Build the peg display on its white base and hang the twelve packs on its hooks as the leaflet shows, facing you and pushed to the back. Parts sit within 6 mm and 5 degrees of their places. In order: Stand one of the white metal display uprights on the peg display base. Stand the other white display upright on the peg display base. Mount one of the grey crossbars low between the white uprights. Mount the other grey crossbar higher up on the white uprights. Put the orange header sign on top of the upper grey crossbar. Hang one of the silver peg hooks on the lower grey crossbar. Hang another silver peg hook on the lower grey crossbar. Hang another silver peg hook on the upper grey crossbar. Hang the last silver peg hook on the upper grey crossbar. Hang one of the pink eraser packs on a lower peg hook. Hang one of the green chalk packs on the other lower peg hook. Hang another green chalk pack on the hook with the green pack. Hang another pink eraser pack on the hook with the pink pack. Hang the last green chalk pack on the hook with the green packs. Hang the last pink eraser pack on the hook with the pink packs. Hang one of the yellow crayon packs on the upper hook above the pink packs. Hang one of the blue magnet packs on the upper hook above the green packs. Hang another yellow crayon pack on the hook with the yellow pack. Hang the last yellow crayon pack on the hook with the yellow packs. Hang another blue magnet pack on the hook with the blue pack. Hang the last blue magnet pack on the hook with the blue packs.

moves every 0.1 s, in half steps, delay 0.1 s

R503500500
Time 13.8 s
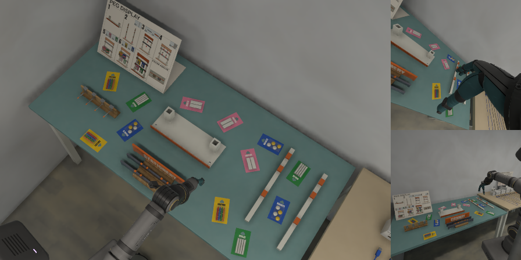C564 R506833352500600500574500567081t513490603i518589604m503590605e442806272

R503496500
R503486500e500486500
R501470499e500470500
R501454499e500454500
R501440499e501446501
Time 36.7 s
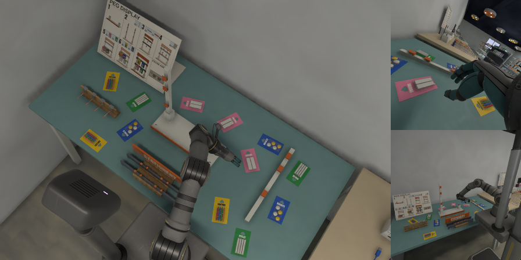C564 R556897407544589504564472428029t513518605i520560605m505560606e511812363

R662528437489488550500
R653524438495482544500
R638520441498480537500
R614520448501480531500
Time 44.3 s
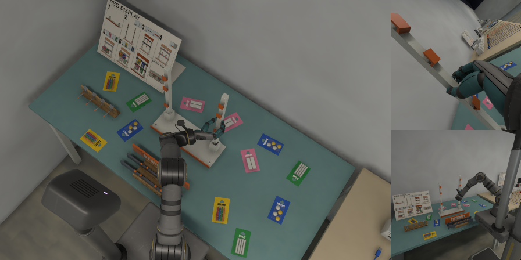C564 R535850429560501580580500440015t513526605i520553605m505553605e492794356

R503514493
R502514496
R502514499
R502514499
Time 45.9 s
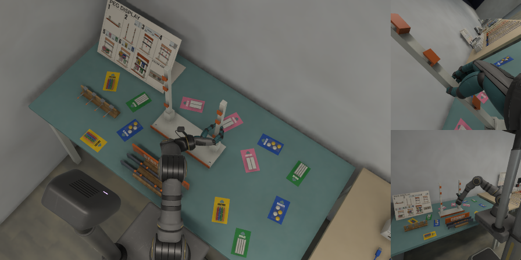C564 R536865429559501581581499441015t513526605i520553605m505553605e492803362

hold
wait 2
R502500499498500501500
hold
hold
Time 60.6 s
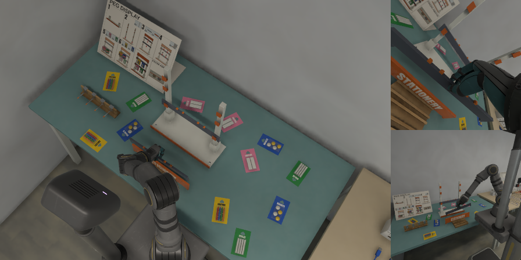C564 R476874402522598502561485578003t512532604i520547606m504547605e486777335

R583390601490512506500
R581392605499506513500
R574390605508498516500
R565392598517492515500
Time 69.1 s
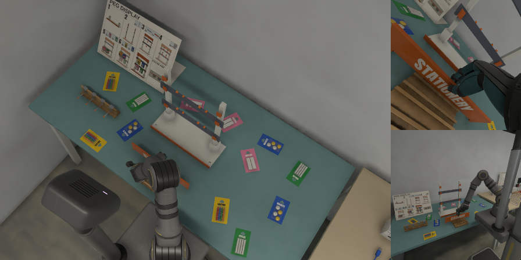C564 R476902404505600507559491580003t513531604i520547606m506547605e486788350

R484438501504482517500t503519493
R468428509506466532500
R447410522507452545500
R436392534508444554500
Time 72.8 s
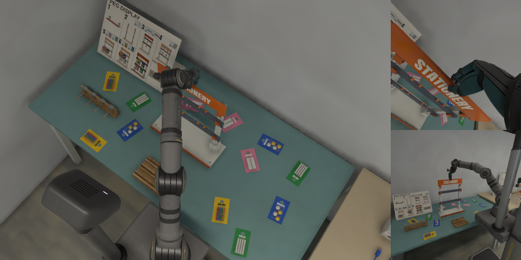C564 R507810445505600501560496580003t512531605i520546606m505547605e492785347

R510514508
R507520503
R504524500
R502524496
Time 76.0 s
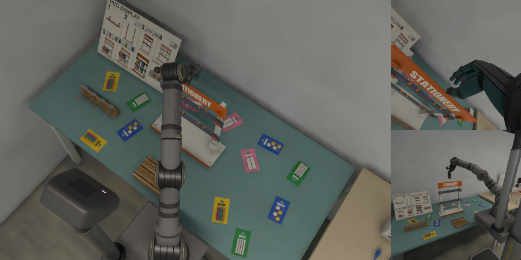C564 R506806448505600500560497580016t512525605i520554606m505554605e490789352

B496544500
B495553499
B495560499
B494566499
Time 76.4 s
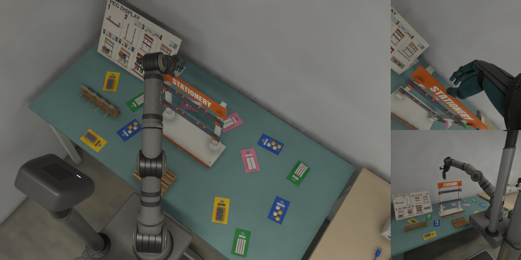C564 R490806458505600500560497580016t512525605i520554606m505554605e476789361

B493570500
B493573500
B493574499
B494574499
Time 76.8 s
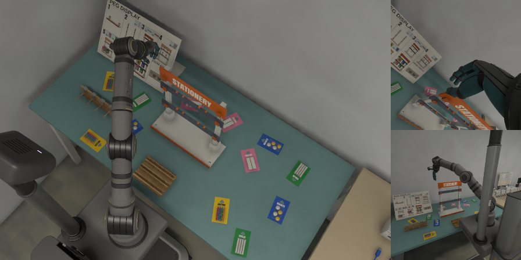C564 R465806472505600500560497580016t512525605i520554606m505554605e453789375

B493572499
B494569500
B494564500
B495557500
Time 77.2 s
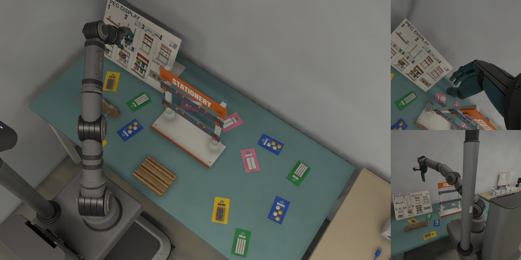C564 R441806487505600500561497580016t512525605i520554606m505554605e428789390

B495550499
B496541499
B497532500
B498522500
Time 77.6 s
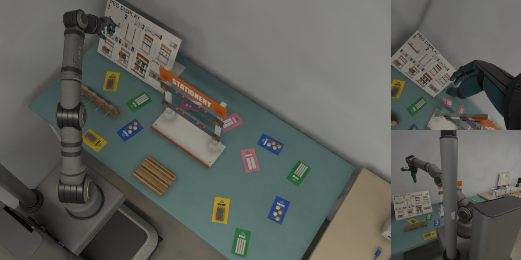C564 R425806497505600500561497579016t512525605i520554606m505554605e410789401

B499511500
hold
hold
hold
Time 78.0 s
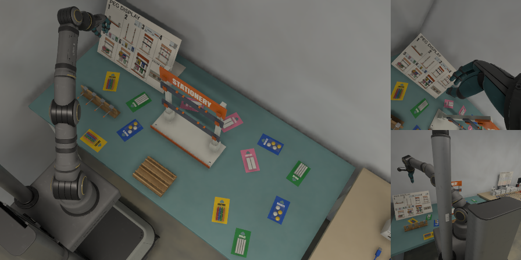C564 R422806499505600500561497579016t512525605i520554606m505554605e405789404

hold
hold
hold
hold
Rt500498500i500503500m500499499
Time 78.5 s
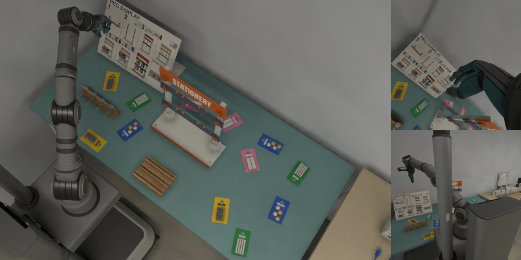C564 R422806499505600500561497579016t512525605i520554606m505554605e405789404

Rt500489501i499513502m499491493
Rt500477501i497525501m499484478
Rt500471499i494529498m500483468
Rt501474497i495523496m501493469
Ri495513497m501499478
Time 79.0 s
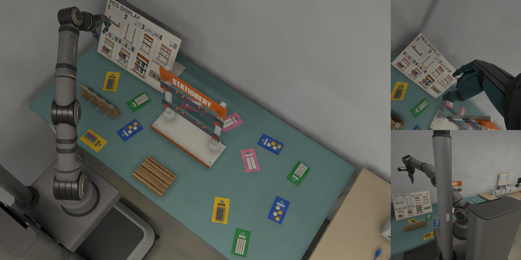C564 R422806499505600500561497579038t512506606i517576607m504538585e405789404

Rm500501489
hold
hold
Rt500499500m500500499
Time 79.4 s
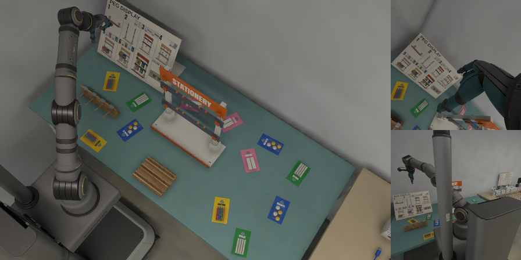C564 R422806499505600500561497579061t513489603i513589604m505537562e405789404

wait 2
R498512497496494498500t499504501i500499500
R490526495491486494500t500512502i500494502
R474554493482468483500t500517501i500489501
R458576494471450474500i500485501
R443598496461434466500t500511500
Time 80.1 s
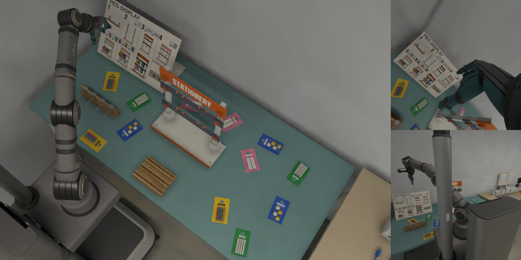C564 R420809499509600497556498583049t513499605i513584605m505537562e405788402

R432610499456424462500t500511500i500490500
R427616497454418458500i500488500
R428614492454416458500i500489500
R433612484454414458500i500495500
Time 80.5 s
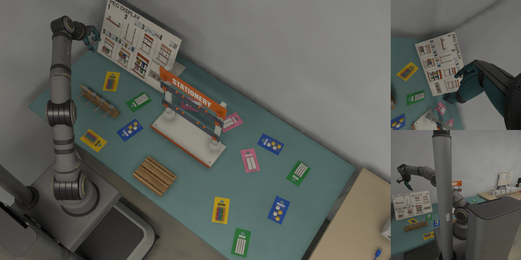C564 R411825498532593483521510597027t513513605i513568606m505537562e402788403

R437612476454414458500t500502500i500497500
R440612470454414458500t500499500
R444612465454416458500t500505499i501492499m500500499
R447614458454416458500t500502500i500499500m500500501
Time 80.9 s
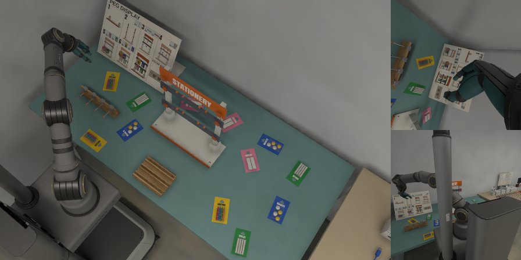C564 R402843495561577483481535592022t513515605i513562606m505537562e398789404

R452616455454416458500t500505499i500496499m501500500
R451620451454414458500t499500500i500503500m500500501
R455624448454414458500i500502500
R458628446456414457500t500499500
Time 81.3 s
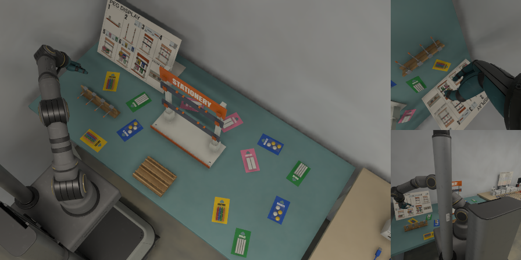C564 R394860489582558500456562564016t513519604i513559605m505537562e395791405

R461632444457414459500
R463636443457414459500
R469638444457416459500
R477632450460422460500
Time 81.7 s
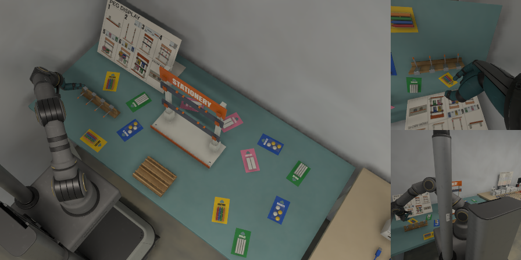C564 R387881482587541528452585524018t513518604i513561605m505537563e390795407

R486620459464428463500
R496600472470440469500
R503582486475450476500
R509558499481464481500
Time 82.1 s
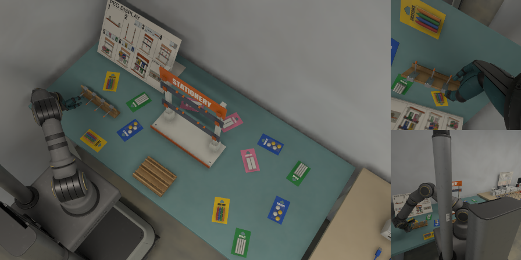C564 R384900476577532555469595489018t513518604i513561605m505537563e385803411

R512536507487474487500
R510518508
R506506506498492497500
hold
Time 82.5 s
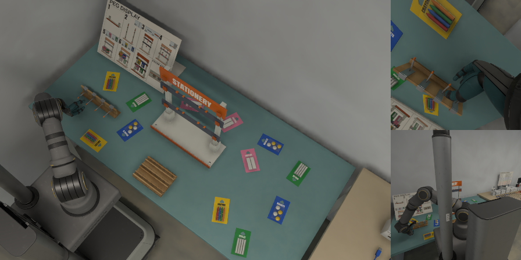C564 R385908476570530565481595476018t513518604i513561605m505537563e384808413

hold
hold
R513500513
R526504529
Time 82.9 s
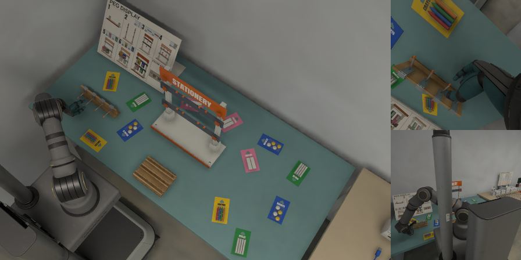C564 R385908477569530566482595475018t513518604i513561605m505537563e384809414

R539506546
R543508556
R541508552
R533506543
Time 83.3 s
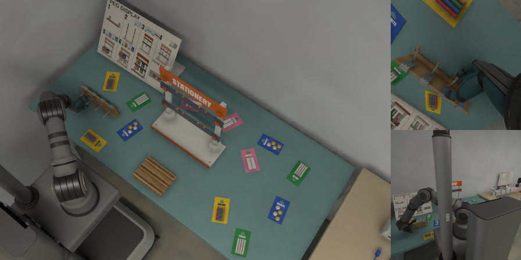C564 R390909484569530565482595475018t513518604i513561605m505537563e386811416

R523504528
hold
R506500506
hold
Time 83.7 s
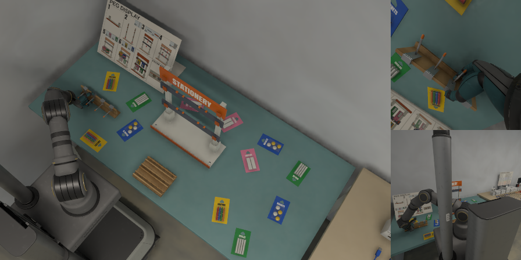C564 R393910488569530566482595475018t513518604i513561605m505537563e388815417

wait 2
Rt500504500i500496500
hold
Ri500496500
Rt500503500i500496500
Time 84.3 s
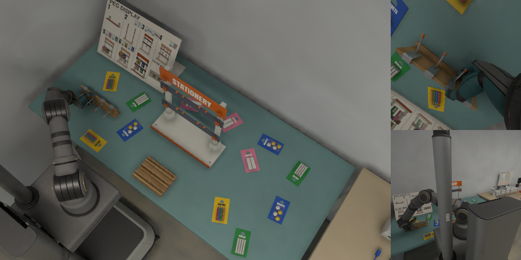C564 R393910488569530566482595475015t513520604i513559605m505537563e388815417

Rt500503500i499500500
Rt499500500i500499500
Rt500504499i500494498m500500498
Rt500505499i501492498m500500497
Rt501506499
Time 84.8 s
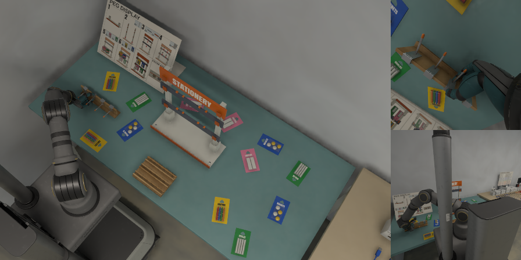C564 R393910488569530566482595475013t513522604i513558605m505537562e388815417

Rm500500497
Rm500500497
hold
Rm500500497
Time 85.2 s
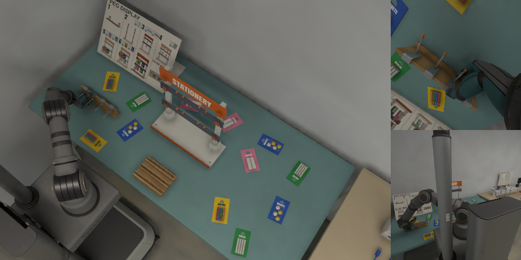C564 R393910488569530566482595475012t513522604i513556605m505537558e388815417

hold
R503498501
R503488501m500501498
R502478499
R502468499
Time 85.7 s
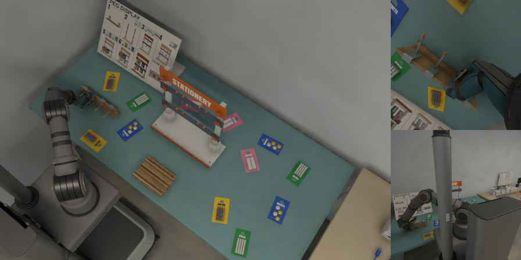C564 R393909488569530566482595475012t513522604i513557605m505537555e388815417

R503462498
R506456498500498500500
R514448496500494500500
R533432488501484502500
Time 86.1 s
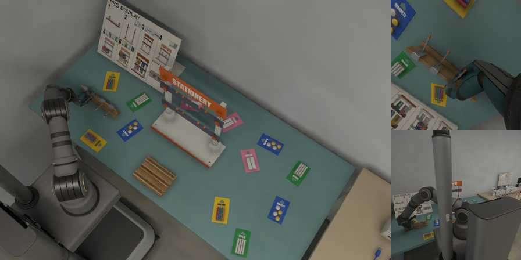C564 R394903488569530566482595475012t513522604i513557605m505538554e389811416

R558418479502476503500
R589410461502472503500
R615410449502470503500
R635418436501474502500
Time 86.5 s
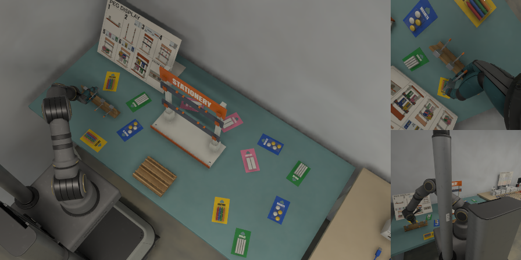C564 R402891485560530574484595474012t513522604i513557605m505538554e395798410

R644428431501480502500
R650442427500486500500
R649452425500492500500
R653462423
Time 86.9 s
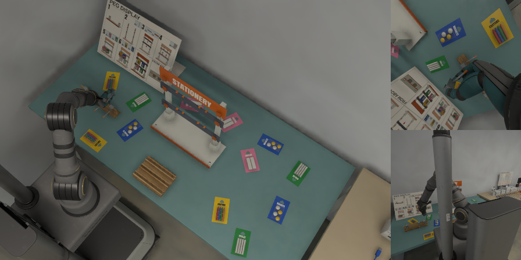C564 R424880475550530581486595473012t513522604i513556605m505538554e404783396

R653468423
R654474422500502500500
R653478420500506500500
R650484419498510501500
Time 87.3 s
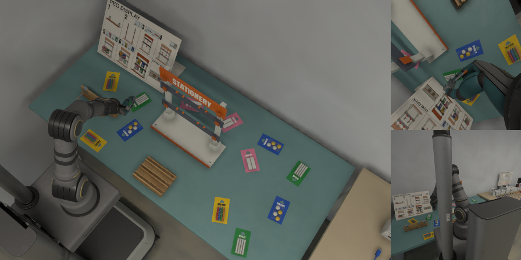C564 R448875463550530581486595473012t513522604i513556605m505538554e410777386

R645488423499512498500e543496470
R627494432499512498500e554500470
R609496444499510498500e562502467
R584496457499508498500e556504469
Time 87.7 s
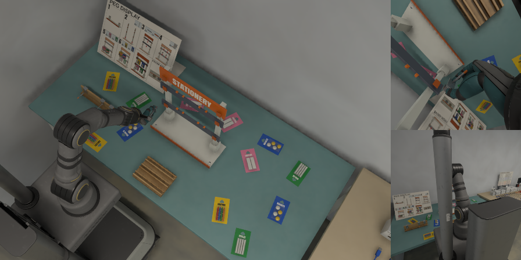C564 R470873451554530578485595473012t513522604i513556605m505538554e417775381

R568498465499508498500e548504471
R565498468500508500500t499506499e544506472
R572500463500510500500
R594502451500512500500
